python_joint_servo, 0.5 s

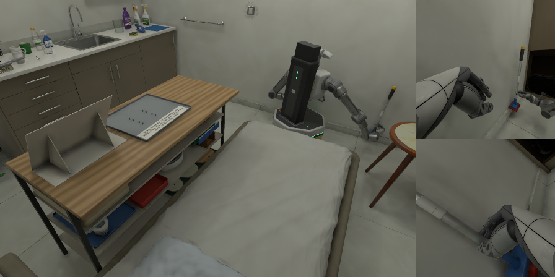R joints 23 46 -64 44 55 55 107, 656 -484 222, 58 82 2, 82 -58 1, 15, tips 16 33 134, 26 64 135, 8 64 134, -11 46 60. L joints -18 32 -59 137 -45 -30 88, 319 -4 386, 30 -75 -59, -89 1 -47, 12, tips 16 -37 134, 25 -65 135, 7 -65 135, -11 -43 71. Torso joints 207. Base. Camera -1993 -1591 1630, 39 72 -58, 88 -47 0
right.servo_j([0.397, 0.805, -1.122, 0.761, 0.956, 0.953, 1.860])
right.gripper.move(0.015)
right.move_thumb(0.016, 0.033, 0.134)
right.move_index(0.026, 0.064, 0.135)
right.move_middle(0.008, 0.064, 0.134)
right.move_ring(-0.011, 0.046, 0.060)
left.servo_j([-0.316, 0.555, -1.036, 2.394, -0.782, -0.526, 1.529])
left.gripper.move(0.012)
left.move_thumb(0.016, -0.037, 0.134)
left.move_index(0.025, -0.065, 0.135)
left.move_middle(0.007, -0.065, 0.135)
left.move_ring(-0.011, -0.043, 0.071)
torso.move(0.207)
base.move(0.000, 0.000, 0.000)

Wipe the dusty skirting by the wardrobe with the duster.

right.servo_j([0.401, 0.796, -1.126, 0.745, 0.957, 0.956, 1.863])
right.gripper.move(0.000)
right.move_thumb(0.014, 0.062, 0.123)
right.move_index(0.024, 0.053, 0.131)
right.move_middle(0.006, 0.052, 0.129)
right.move_ring(-0.011, 0.045, 0.061)
left.servo_j([-0.313, 0.554, -1.038, 2.393, -0.780, -0.530, 1.528])
base.move(0.034, -0.057, 0.000)
